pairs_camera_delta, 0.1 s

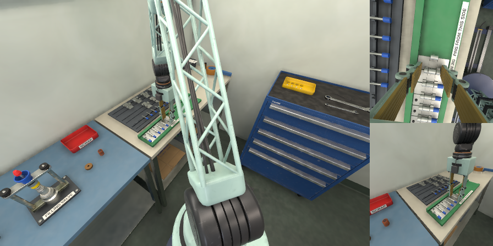R -112 -35 1012, 0 72 70, 83 39 -40, 51. Camera 726, 0 -72 -70

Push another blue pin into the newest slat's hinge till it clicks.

position x=+1 y=+0 z=-1 rotation rx=+0.1 ry=+0.0 rz=+0.0 grip=+5
